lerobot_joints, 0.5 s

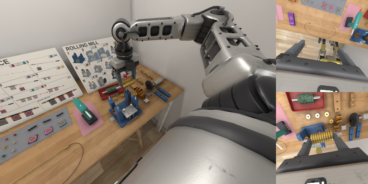R joints 107 57 -103 111 -81 88 54, 412 -243 175, 1 -1 -100, -1 -100 1, 71. L joints 136 51 -102 111 -54 103 -119, 343 207 351, 0 0 -100, 0 -100 0, 110. Torso joints 389. Base. Head -40 46. Camera 102 -52 463, 53 -45 -72, -64 -77 0
{"right_j1.pos": 107.2, "right_j2.pos": 56.8, "right_j3.pos": -103.2, "right_j4.pos": 111.2, "right_j5.pos": -81.3, "right_j6.pos": 87.9, "right_j7.pos": 53.5, "right_grip.pos": 64, "left_j1.pos": 136.5, "left_j2.pos": 51.2, "left_j3.pos": -102.1, "left_j4.pos": 111.0, "left_j5.pos": -54.2, "left_j6.pos": 102.6, "left_j7.pos": -119.2, "left_grip.pos": 100, "t1.pos": 389.0, "forward.pos": 0.0, "left.pos": 0.0, "turn_left.pos": 0.0, "pan.pos": -40.0, "tilt.pos": 46.1}

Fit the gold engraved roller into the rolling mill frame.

{"right_j1.pos": 104.4, "right_j2.pos": 50.8, "right_j3.pos": -102.8, "right_j4.pos": 120.0, "right_j5.pos": -83.1, "right_j6.pos": 84.2, "right_j7.pos": 68.2, "right_grip.pos": 55, "left_j1.pos": 136.5, "left_j2.pos": 51.3, "left_j3.pos": -102.1, "left_j4.pos": 111.2, "left_j5.pos": -54.2, "left_j6.pos": 102.5, "left_j7.pos": -119.1, "left_grip.pos": 100, "t1.pos": 389.2, "forward.pos": 0.0, "left.pos": 0.0, "turn_left.pos": 0.0, "pan.pos": -40.0, "tilt.pos": 46.0}
